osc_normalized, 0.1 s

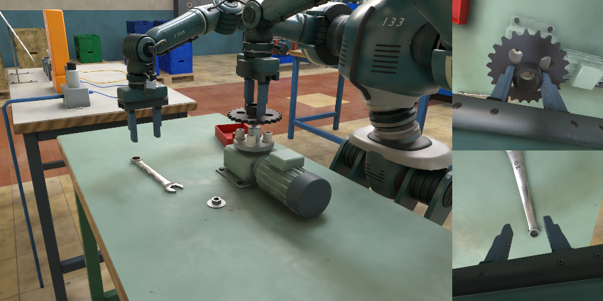R 623 -215 99, 0 0 -100, 99 13 0, 51. L 398 -70 174, 1 0 -100, 0 100 0, 42. Base. Camera 885 651 405, -46 -81 -37, -87 49 1

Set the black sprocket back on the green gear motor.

[0.000, 0.000, -0.002, 0.000, 0.000, 0.000, 0.08, 0.000, 0.000, 0.000, 0.000, 0.000, 0.000, 0.42, 0.000, 0.000, 0.000]
